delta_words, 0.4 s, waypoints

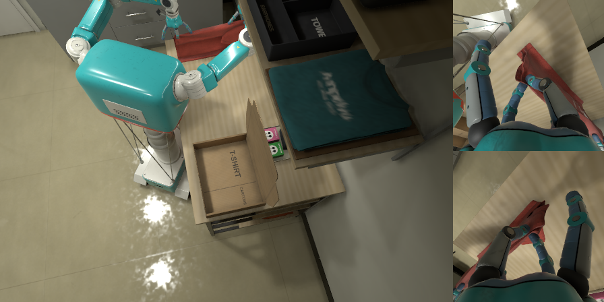R 98 1056 1233, -5 99 16, 28 16 -95, 1, tips 0 -6 124, 75 0 122, 0 9 123, -85 0 117. L -261 1056 1124, 0 100 0, -30 0 96, 0, tips 0 3 124, 76 0 122, 0 -11 124, -76 0 122. Base. Camera 1226, 0 92 39, 100 0 0

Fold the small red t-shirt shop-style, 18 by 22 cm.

R left 2 up 5 away 10 tipaway 0 close 1t500524482i500500500m500467473r500500500 L left 2 up 4 away 9 tipaway 0t500475481i500500500m500534472r501500500 B500500500
